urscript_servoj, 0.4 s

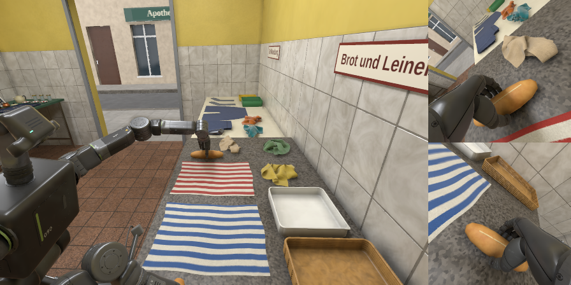R joints 115 61 -97 118 -115 75 -112, 523 -255 31, 0 1 -100, 99 -12 0, 54, tips 16 12 124, 21 81 125, 4 81 125, -13 79 122, -28 90 109. L joints -60 133 59 51 73 -84 89, 614 579 32, 0 0 -100, -7 -100 0, 54, tips 16 -12 125, 21 -81 125, 4 -81 125, -12 -81 122, -28 -90 109. Torso joints 168. Base. Camera 635 -550 604, 2 91 -41, 100 -3 -3
servoj([2.0016, 1.0723, -1.6978, 2.0677, -2.0141, 1.3127, -1.9587]) # right
rq_move(112) # right
set_thumb([0.016, 0.012, 0.124]) # right
set_index([0.021, 0.081, 0.125]) # right
set_middle([0.004, 0.081, 0.125]) # right
set_ring([-0.013, 0.079, 0.122]) # right
set_little([-0.028, 0.090, 0.109]) # right
servoj([-1.0491, 2.3178, 1.0258, 0.8857, 1.2821, -1.4611, 1.5543]) # left
rq_move(110) # left
set_thumb([0.016, -0.012, 0.125]) # left
set_index([0.021, -0.081, 0.125]) # left
set_middle([0.004, -0.081, 0.125]) # left
set_ring([-0.012, -0.081, 0.122]) # left
set_little([-0.028, -0.090, 0.109]) # left
set_torso([0.168])
set_base([0.000, 0.000, 0.0000])

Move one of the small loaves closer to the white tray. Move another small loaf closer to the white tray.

servoj([2.0044, 1.0717, -1.6957, 2.0672, -2.0103, 1.3156, -1.9602]) # right
rq_move(159) # right
set_thumb([0.016, 0.021, 0.124]) # right
set_index([0.021, 0.076, 0.125]) # right
set_middle([0.004, 0.077, 0.125]) # right
set_ring([-0.013, 0.077, 0.121]) # right
servoj([-1.0433, 2.3171, 1.0256, 0.8885, 1.2822, -1.4658, 1.5528]) # left
rq_move(158) # left
set_thumb([0.014, -0.021, 0.124]) # left
set_index([0.021, -0.078, 0.125]) # left
set_middle([0.004, -0.075, 0.124]) # left
set_ring([-0.013, -0.078, 0.121]) # left
